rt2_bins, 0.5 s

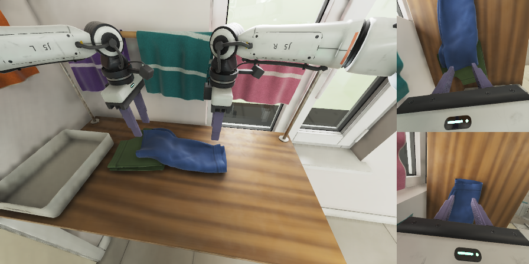R 528 -56 139, 4 2 -100, -100 8 -4, 53. L 545 193 141, 7 -4 -100, -99 14 -7, 56. Base. Head 0 42. Camera 154 0 467, 74 0 -67, 0 -100 0

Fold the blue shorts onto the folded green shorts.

0 145 136 93 122 118 117 151 166 121 101 131 110 129 152 128 128 128 128 128
